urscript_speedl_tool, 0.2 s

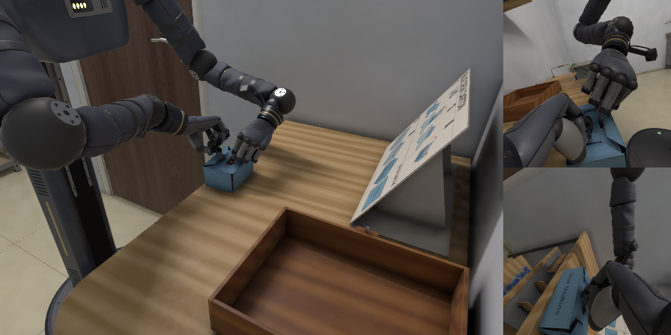R -80 411 768, 58 80 -13, 43 -17 88, 0, tips 21 44 80, 18 46 124, 7 44 74, -10 40 66, -22 39 60. L -51 430 756, -51 84 -19, 23 34 91, 0, tips 21 -44 80, 18 -41 122, 6 -43 74, -10 -40 66, -22 -39 60. Base. Camera 478, 0 51 86, 100 0 0

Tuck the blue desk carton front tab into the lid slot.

speedl(in_tool([-0.002, -0.001, 0.013, 0.00, 0.00, 0.00]), a=5) # right
rq_move(255) # right
set_thumb([0.000, 0.000, 0.000]) # right
set_index([0.000, 0.000, 0.000]) # right
set_middle([0.000, 0.000, 0.000]) # right
set_ring([0.000, 0.000, 0.000]) # right
set_little([0.000, 0.000, 0.000]) # right
speedl(in_tool([0.000, 0.000, 0.000, 0.00, 0.00, 0.00]), a=5) # left
rq_move(255) # left
set_thumb([0.001, -0.005, 0.000]) # left
set_index([0.000, 0.000, 0.000]) # left
set_middle([0.000, 0.000, 0.000]) # left
set_ring([0.000, 0.000, 0.000]) # left
set_little([0.000, 0.000, 0.000]) # left
set_base([0.000, 0.000, 0.00])
